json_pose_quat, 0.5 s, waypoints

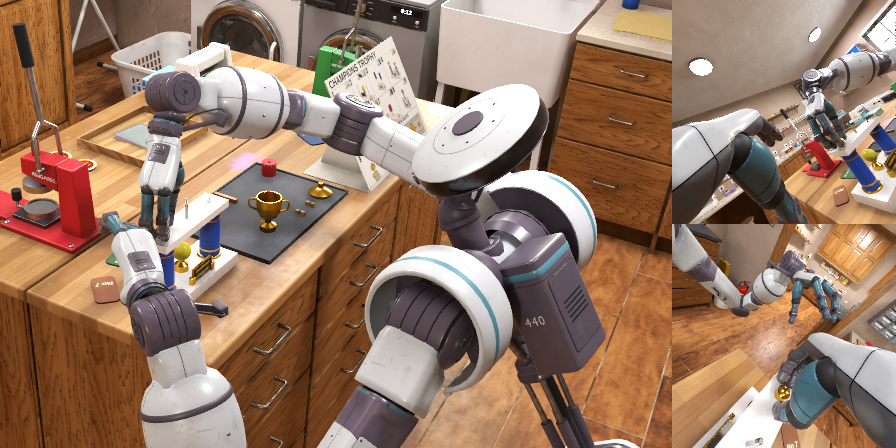R 668 237 180, 1 0 -100, -42 91 0, 31, tips 21 32 153, 33 83 154, 9 84 154. L 565 430 223, 69 -31 -66, -60 28 -75, 119, tips 21 14 152, 30 -130 154, 6 -130 154. Base. Camera -403 1302 1081, 47 -73 -51, -81 -58 8
{"right": {"position": [0.668, 0.237, 0.180], "rotation": [0.005, -0.214, 0.977, 0.000], "gripper": 0.031, "thumb": [0.021, 0.032, 0.153], "index": [0.033, 0.083, 0.154], "middle": [0.009, 0.084, 0.154]}, "left": {"position": [0.565, 0.430, 0.223], "rotation": [0.226, -0.492, 0.766, -0.347], "gripper": 0.119, "thumb": [0.021, 0.014, 0.152], "index": [0.030, -0.130, 0.154], "middle": [0.006, -0.130, 0.154]}, "base": [0.000, 0.000, 0.000]}

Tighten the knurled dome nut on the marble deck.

{"right": {"position": [0.668, 0.239, 0.177], "rotation": [0.002, -0.421, 0.907, -0.001], "gripper": 0.017, "thumb": [0.021, 0.038, 0.153], "index": [0.033, 0.075, 0.154], "middle": [0.009, 0.078, 0.154]}, "left": {"rotation": [0.225, -0.492, 0.767, -0.345]}}
